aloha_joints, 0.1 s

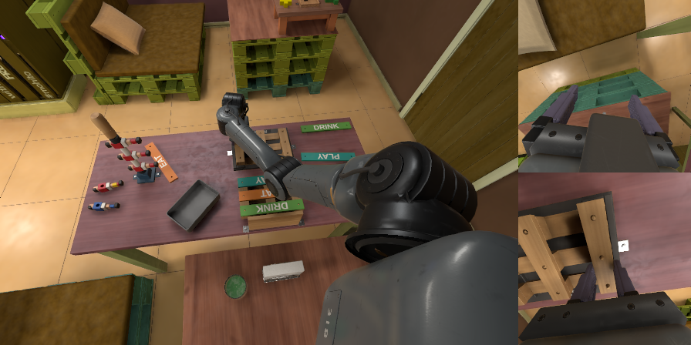R joints 27 17 30 58 45 -90 -16, 464 -602 49, 1 0 -100, 89 45 1, 33. L joints 32 0 0 68 3 -100 -2, 612 246 111, 0 0 -100, 0 -100 0, 94. Torso joints 473. Base. Head -71 60. Camera 183 -64 830, 16 -47 -87, -94 -33 0
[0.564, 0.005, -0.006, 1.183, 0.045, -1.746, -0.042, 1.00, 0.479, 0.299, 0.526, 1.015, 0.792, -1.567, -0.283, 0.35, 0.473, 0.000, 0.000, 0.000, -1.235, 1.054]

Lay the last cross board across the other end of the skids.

[0.556, 0.010, -0.004, 1.200, 0.043, -1.758, -0.045, 1.00, 0.464, 0.277, 0.546, 1.009, 0.787, -1.531, -0.285, 0.46, 0.472, 0.000, 0.000, 0.000, -1.235, 1.055]
